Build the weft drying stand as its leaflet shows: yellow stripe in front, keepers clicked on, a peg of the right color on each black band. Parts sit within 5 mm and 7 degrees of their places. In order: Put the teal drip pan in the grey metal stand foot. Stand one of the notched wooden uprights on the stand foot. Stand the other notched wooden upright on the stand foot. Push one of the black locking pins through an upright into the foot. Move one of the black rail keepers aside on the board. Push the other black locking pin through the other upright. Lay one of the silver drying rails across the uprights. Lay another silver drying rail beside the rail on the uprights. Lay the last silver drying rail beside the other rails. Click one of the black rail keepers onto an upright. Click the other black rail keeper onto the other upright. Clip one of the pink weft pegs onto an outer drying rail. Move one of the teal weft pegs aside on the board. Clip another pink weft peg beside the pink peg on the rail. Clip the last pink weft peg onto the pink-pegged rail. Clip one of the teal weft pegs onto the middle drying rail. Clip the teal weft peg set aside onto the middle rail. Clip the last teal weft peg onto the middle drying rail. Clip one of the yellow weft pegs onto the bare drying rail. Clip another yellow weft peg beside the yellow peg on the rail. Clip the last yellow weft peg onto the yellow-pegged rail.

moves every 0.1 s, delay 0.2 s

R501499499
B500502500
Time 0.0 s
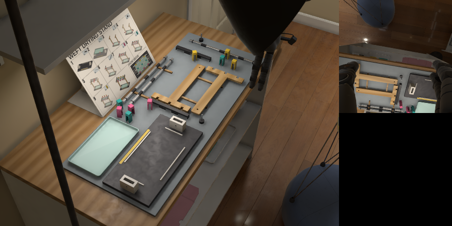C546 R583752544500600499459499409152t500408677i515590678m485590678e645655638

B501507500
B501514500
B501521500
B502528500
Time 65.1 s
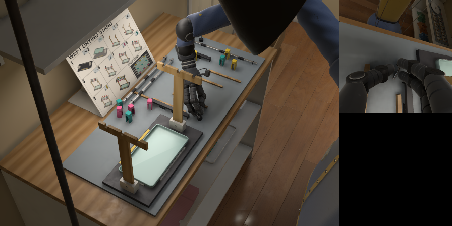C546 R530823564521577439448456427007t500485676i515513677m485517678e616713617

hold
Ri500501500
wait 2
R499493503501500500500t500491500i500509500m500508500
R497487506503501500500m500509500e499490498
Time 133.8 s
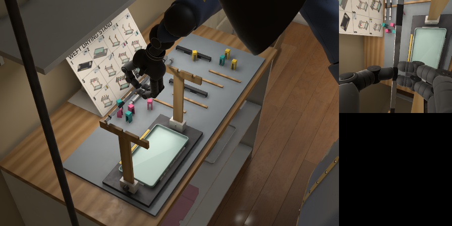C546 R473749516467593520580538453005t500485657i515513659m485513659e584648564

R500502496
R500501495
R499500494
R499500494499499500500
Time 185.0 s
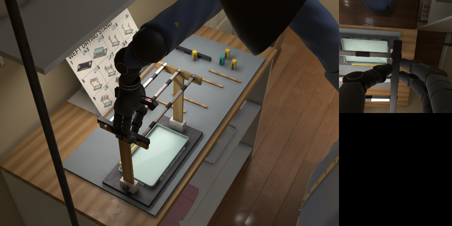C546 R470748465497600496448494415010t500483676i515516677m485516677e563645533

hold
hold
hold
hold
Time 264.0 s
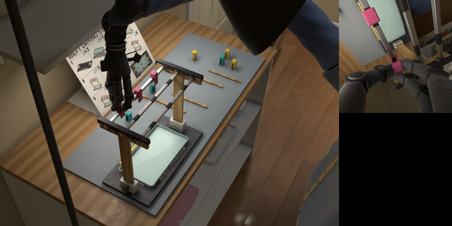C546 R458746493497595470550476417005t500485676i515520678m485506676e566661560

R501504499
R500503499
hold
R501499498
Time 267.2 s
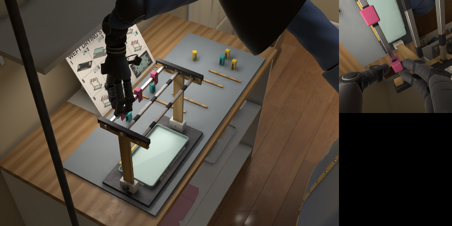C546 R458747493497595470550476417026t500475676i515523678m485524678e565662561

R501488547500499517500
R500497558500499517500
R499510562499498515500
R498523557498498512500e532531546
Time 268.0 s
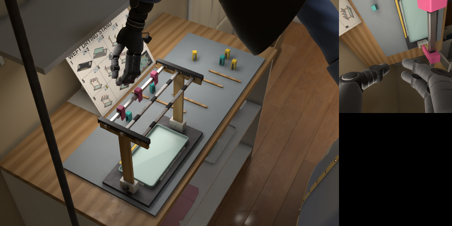C546 R457751532467588467559492420026t500475676i515523678m485524678e593675593

R506555527495500500500e508538522
R505556524494501498500e503536517
R502558520494501496500e495537512
R498559518493501494500e487538507
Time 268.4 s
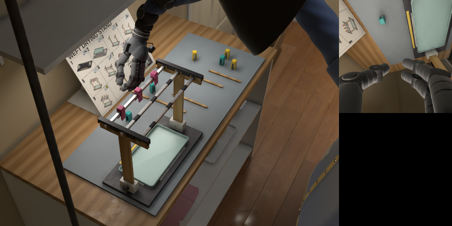C546 R459771545465586462559488420026t500475676i515523678m485524678e597687601

R496559515492501493500e482538503
R495554512493501494500e480537500
R497542507495501496500e484530499
R500529503497502497500e489522499
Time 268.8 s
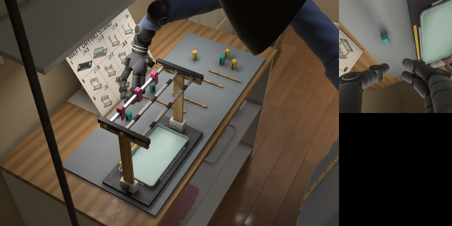C546 R458796553472584453557475422026t500475676i515523678m485524678e593702605

R501513500e495511500
hold
hold
hold
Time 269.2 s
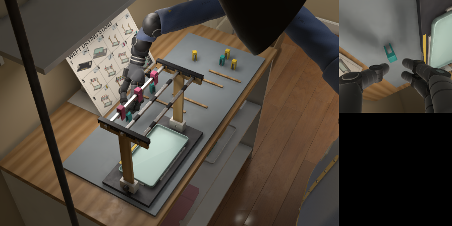C546 R457810555475582449554468422026t500475676i515523678m485524678e589710605

hold
hold
R501506499500502500500
R501514500500503500500
R501517500
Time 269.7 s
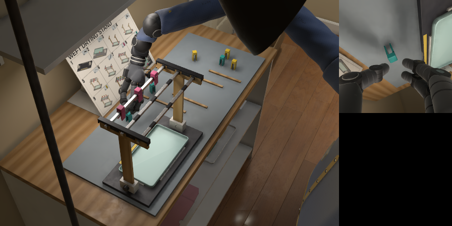C546 R457810555475582449554468422026t500475676i515523678m485524678e589710605

R501512499500501500500
R501506498
hold
hold
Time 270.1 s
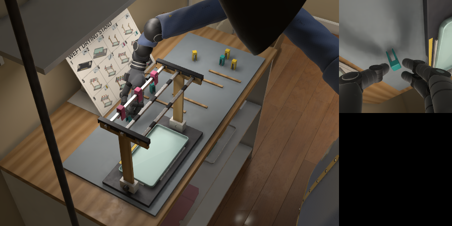C546 R457817556474582449552468421026t500475676i515523678m485524678e589714606

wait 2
Rt500505500i500495500m500495500
hold
Rt500505500i500494500m500495500
Rt500505500i500494500m500495500
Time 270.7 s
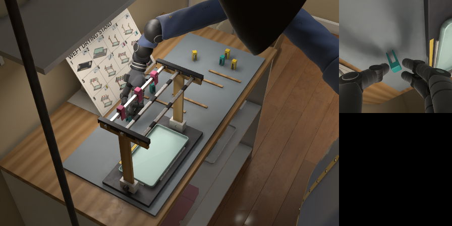C546 R457817556474582450552468421024t500476676i515523678m485523678e589714606

Rt500505500i500494500m500495500
Rt500499500i500499500m500495500
Rt500499500i500500499m500495500
Rm500495500
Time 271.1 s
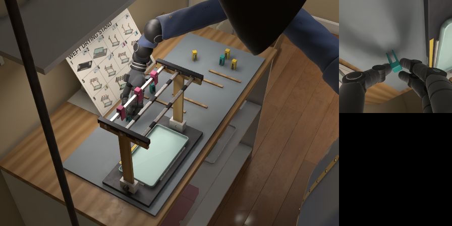C546 R457817556474582450552468421013t500482677i515518679m485516678e589714606

Rm500495500
Rm500495500
Rt500504499i500497499m500499499
Rt500508497i500494498m500497498
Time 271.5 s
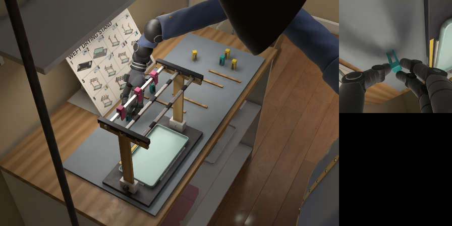C546 R457817556474582450552468421012t500480677i515518678m485511678e589714606

Rt500510496i500492497m500495497
Ri500491497
Rt500508497i500490497
hold
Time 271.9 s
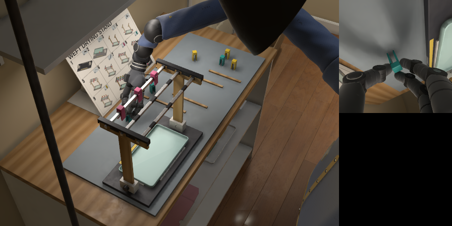C546 R457817556474582450552468421007t500483676i515518678m485507677e589714606

Rt500508497
hold
Rt500509497
R501493499i500490496
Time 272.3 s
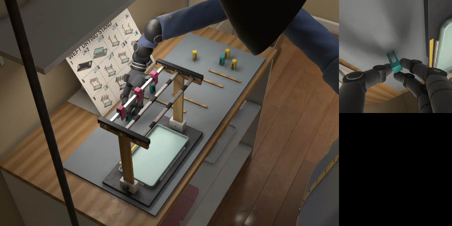C546 R457817556474582450552468421007t500483676i515517678m485507676e589714606

R500483499501500501500i500489496
R500469498502501503500
R502456496503501506500e515482504
R503447496504502508500e521476505
R503441496505503509500
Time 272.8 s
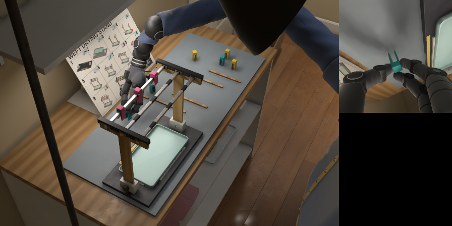C546 R457811556472582451552470420006t500484676i515517678m485506676e591711606

R502438495505502509500
R499437495505502509500
R496436496504501509500e515477499
R495437496503500507500e512476497
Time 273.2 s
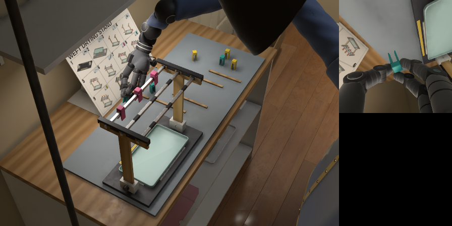C546 R458787555460581458552482416005t500484676i515517678m485506676e602701609

R499437495502498505500e509476495
R506439491501496503500e508477494
R516444486500496500500e510476494
R527449480499496496500
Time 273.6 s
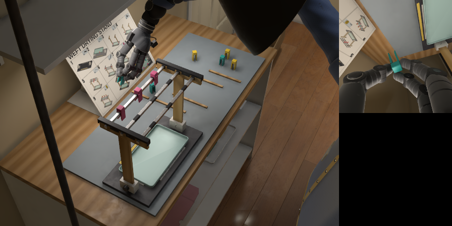C546 R456760553451578461553492416005t500484676i515517678m485506676e607690607

R537455476499495494500
R543462474499496492500
R546470472498497490500e514482496
R548479470497497488500i500488496m500499500e513485497
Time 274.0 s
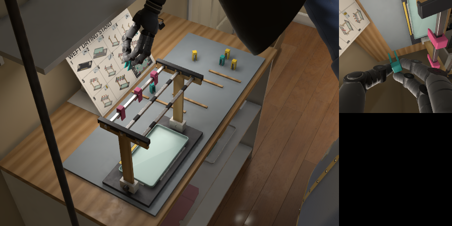C546 R469737545457580458559489420005t500484676i515517678m485506676e616678605

R548492471497497487500e511492499
R545505473496498487500e508501503
R536513478496498488500
R523516486496498490500
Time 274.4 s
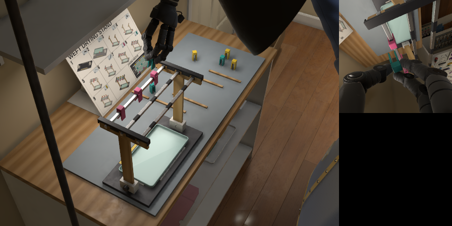C546 R487730535469583454558479422006t500484676i515517678m485506676e620673604

R512514492497498492500
hold
hold
R501499497
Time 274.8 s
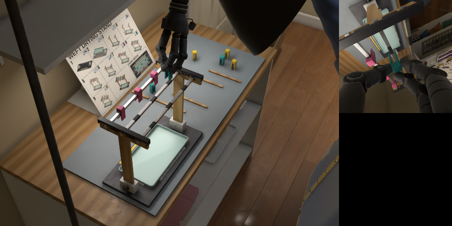C546 R498736528481584449556467424005t500484676i515517678m485506676e621676606

hold
hold
hold
hold
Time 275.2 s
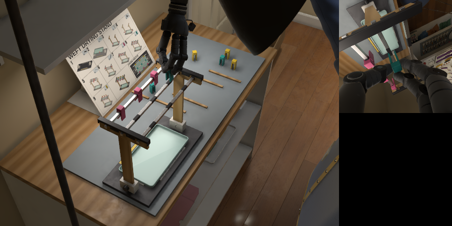C546 R498737528483584449556466425005t500484676i515517678m485506676e620676606

Ri500487495
R500501499501500501500
R500503499502500503500
R500504499502500503500
R500503499502500503500
